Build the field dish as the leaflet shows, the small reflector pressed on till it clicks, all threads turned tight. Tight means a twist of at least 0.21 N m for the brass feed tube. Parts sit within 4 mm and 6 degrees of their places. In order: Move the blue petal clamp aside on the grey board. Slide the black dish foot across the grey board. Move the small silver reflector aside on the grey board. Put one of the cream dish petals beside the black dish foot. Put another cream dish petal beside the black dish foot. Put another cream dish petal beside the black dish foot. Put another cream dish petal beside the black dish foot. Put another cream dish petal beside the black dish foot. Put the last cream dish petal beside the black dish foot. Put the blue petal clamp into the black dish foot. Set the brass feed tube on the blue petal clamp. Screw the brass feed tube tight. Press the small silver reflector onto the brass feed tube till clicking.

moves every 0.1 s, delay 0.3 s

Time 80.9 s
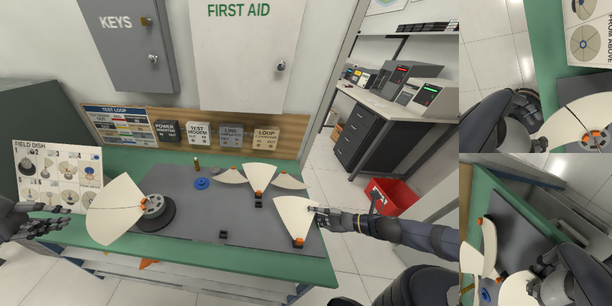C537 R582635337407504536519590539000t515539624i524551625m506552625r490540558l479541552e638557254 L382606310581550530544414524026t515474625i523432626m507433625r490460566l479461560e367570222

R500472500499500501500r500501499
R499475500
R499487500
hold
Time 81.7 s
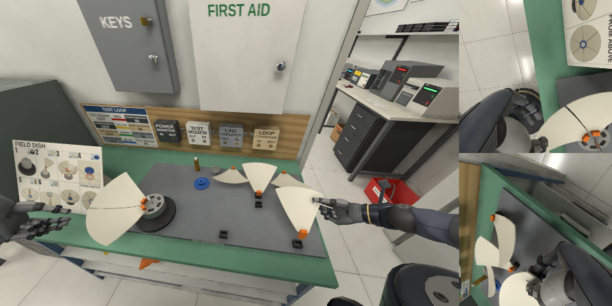C537 R582623337407501536515592536000t515539624i524551625m506552625r490542556l478542551e638549250 L382606310581550530544414524026t515474625i523432626m507433625r490460566l479461560e367570222

R491463505503490499500
R480458510503486499500
R469462515504484499500
R460471520504484499500
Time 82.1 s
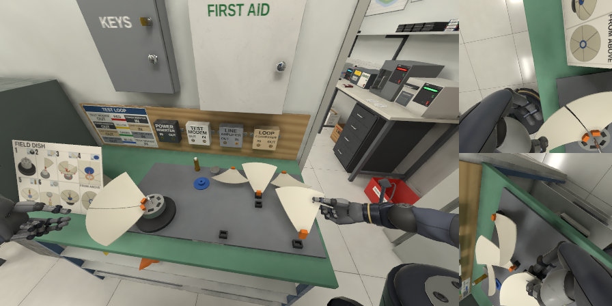C537 R581620338406500533514592537000t515539624i524550625m506552625r490542556l478542551e638548250 L382606310581550530545414524026t515474625i523432626m507433625r490460566l479461560e367570222

R455480522504486500500
R452487523503488500500
R450491522503490500500
R449494521502492500500
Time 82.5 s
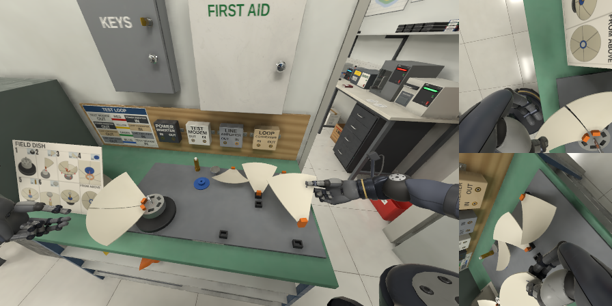C537 R569604343401502512507589544000t515539624i524550625m506552625r490542556l478542551e637545257 L382606310581550530544414524026t515474625i523432626m507433625r490460566l479461560e367570222

R449496520502494500500
R449497518501496500500
R448497517501497501500
R448498516
